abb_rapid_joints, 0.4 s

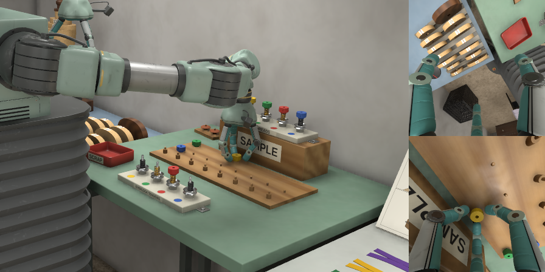R joints 81 24 -85 65 -132 107 67, 617 -184 26, 0 0 -100, -49 87 0, 34, tips 0 -25 146, 22 12 146, -22 12 146. L joints 121 51 -95 121 -104 119 -59, 382 232 260, 0 0 -100, 0 -100 0, 142, tips 0 82 147, 71 -41 147, -71 -41 147. Torso joints 303. Base. Camera -494 -1268 559, 64 70 -30, 75 -66 4
T_ROB_R: MoveAbsJ [81.3,24.4,-84.6,64.8,-132.2,107.0,66.6], vmax, fine, tool0;
T_ROB_R: g_MoveTo 33.9;
T_ROB_R: Set_thumb [0.0,-24.8,146.5];
T_ROB_R: Set_index [21.9,12.5,146.2];
T_ROB_R: Set_middle [-21.5,12.5,146.5];
T_ROB_L: MoveAbsJ [120.8,50.9,-95.1,120.8,-103.9,118.6,-59.5], vmax, fine, tool0;
T_ROB_L: g_MoveTo 142.1;
T_ROB_L: Set_thumb [0.0,82.0,146.6];
T_ROB_L: Set_index [71.1,-41.0,146.5];
T_ROB_L: Set_middle [-71.1,-41.0,146.5];
Set_torso [303.0];
Set_base [0.0,0.0,0.0];

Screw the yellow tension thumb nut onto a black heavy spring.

T_ROB_R: g_MoveTo 23.9;
T_ROB_R: Set_thumb [0.0,-18.7,146.5];
T_ROB_R: Set_index [18.0,10.5,146.2];
T_ROB_R: Set_middle [-17.5,10.5,146.5];
